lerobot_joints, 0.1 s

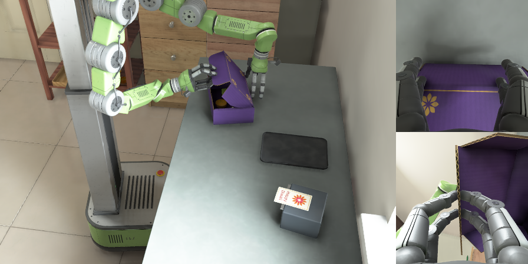R joints -55 -29 6 94 39 74 101, 418 -53 181, 96 3 28, 28 2 -96, 0, tips 18 -11 145, 18 2 144, -18 2 145, -18 -11 146. L joints -19 38 23 26 144 114 -106, 592 9 75, -11 0 -99, 4 -100 -1, 126, tips 18 74 147, 18 -74 147, -18 -74 147, -18 73 147. Torso joints 806. Base. Camera 314 -1572 1208, 2 75 -66, 100 -3 -1
{"right_j1.pos": -55.2, "right_j2.pos": -28.6, "right_j3.pos": 6.4, "right_j4.pos": 93.6, "right_j5.pos": 38.8, "right_j6.pos": 74.3, "right_j7.pos": 101.1, "right_grip.pos": 0, "right_thumb_x.pos": 18.3, "right_thumb_y.pos": -11.3, "right_thumb_z.pos": 144.9, "right_index_x.pos": 18.4, "right_index_y.pos": 2.3, "right_index_z.pos": 144.1, "right_middle_x.pos": -18.4, "right_middle_y.pos": 2.0, "right_middle_z.pos": 145.1, "right_ring_x.pos": -18.4, "right_ring_y.pos": -11.0, "right_ring_z.pos": 145.6, "left_j1.pos": -19.3, "left_j2.pos": 37.9, "left_j3.pos": 23.3, "left_j4.pos": 26.0, "left_j5.pos": 144.4, "left_j6.pos": 114.2, "left_j7.pos": -105.9, "left_grip.pos": 100, "left_thumb_x.pos": 18.3, "left_thumb_y.pos": 73.5, "left_thumb_z.pos": 146.5, "left_index_x.pos": 18.4, "left_index_y.pos": -74.1, "left_index_z.pos": 146.8, "left_middle_x.pos": -18.4, "left_middle_y.pos": -74.2, "left_middle_z.pos": 146.5, "left_ring_x.pos": -18.4, "left_ring_y.pos": 72.5, "left_ring_z.pos": 147.2, "t1.pos": 806.1, "forward.pos": 0.0, "left.pos": 0.0, "turn_left.pos": 0.0}

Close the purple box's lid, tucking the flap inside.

{"right_j1.pos": -53.9, "right_j2.pos": -28.5, "right_j3.pos": 6.4, "right_j4.pos": 93.6, "right_j5.pos": 38.8, "right_j6.pos": 72.6, "right_j7.pos": 102.3, "right_grip.pos": 0, "right_thumb_x.pos": 18.3, "right_thumb_y.pos": -3.3, "right_thumb_z.pos": 140.9, "right_index_x.pos": 18.4, "right_index_y.pos": -7.2, "right_index_z.pos": 139.1, "right_middle_x.pos": -18.4, "right_middle_y.pos": -11.5, "right_middle_z.pos": 137.6, "right_ring_x.pos": -18.4, "right_ring_y.pos": 4.5, "right_ring_z.pos": 138.1, "left_j1.pos": -19.3, "left_j2.pos": 37.8, "left_j3.pos": 23.5, "left_j4.pos": 26.0, "left_j5.pos": 144.5, "left_j6.pos": 114.6, "left_j7.pos": -106.4, "left_grip.pos": 100, "left_thumb_x.pos": 18.3, "left_thumb_y.pos": 73.6, "left_thumb_z.pos": 146.5, "left_index_x.pos": 18.4, "left_index_y.pos": -74.0, "left_index_z.pos": 146.9, "left_middle_x.pos": -18.4, "left_middle_y.pos": -74.2, "left_middle_z.pos": 147.3, "left_ring_x.pos": -18.4, "left_ring_y.pos": 75.9, "left_ring_z.pos": 145.1, "t1.pos": 806.0, "forward.pos": 0.0, "left.pos": -0.1, "turn_left.pos": 0.0}
